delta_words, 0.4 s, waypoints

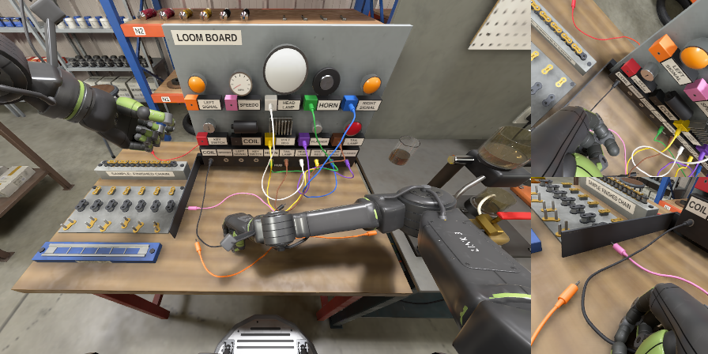R -105 544 242, -34 92 -20, -52 -1 85, 0, tips 18 38 105, 19 51 107, 6 44 65, -10 42 57, -22 41 52. L -178 219 336, 88 42 20, 46 -71 -53, 11, tips 17 -28 106, 18 -65 108, 7 -43 74, -10 -41 66, -21 -39 60. Base. Head 0 47. Camera 540, 0 73 68, 100 0 0

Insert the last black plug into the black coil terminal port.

R left 29 down 1 near 23 tipaway 0t500502499i501498499m500500501r500500500l500500500 L close 1t500500500i500499500m500500500r500500500l500500500 B500500500 E501500
